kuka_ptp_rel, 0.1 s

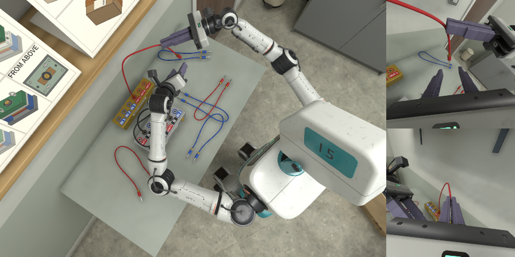R joints 91 15 -54 52 -77 53 -33, 714 32 367, 47 84 -27, 87 -49 0, 4. L joints 84 32 -55 83 -91 66 36, 629 34 281, 46 -70 -56, -38 -72 58, 48. Torso joints 324. Base. Camera 255 284 1085, 17 -15 -97, -66 -75 0

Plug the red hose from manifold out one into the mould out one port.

R: PTP_REL {A1 0.00, A2 -0.01, A3 0.01, A4 -0.05, A5 0.02, A6 0.01, A7 -0.05}
R: GRIP(0.0)
L: PTP_REL {A1 -0.02, A2 -0.39, A3 0.05, A4 -0.08, A5 0.06, A6 -0.26, A7 0.41}
